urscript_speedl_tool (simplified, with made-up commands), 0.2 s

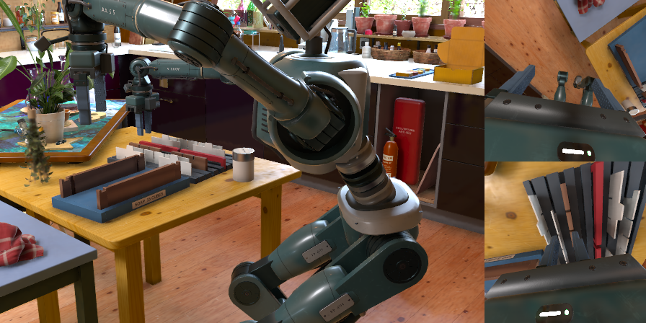R -324 452 1829, 0 100 0, 56 0 83, 26. L -294 234 1104, 0 100 0, 0 0 100, 110. Base. Camera 564, 0 29 96, 100 0 0

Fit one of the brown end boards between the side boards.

right: speedl(in_tool([0.049, 0.049, 0.040, 0.01, -0.01, 0.06]), a=5)
right: rq_move(194)
left: speedl(in_tool([0.000, 0.000, 0.000, 0.00, 0.00, 0.00]), a=5)
left: rq_move(0)
set_base([0.000, 0.000, 0.00])
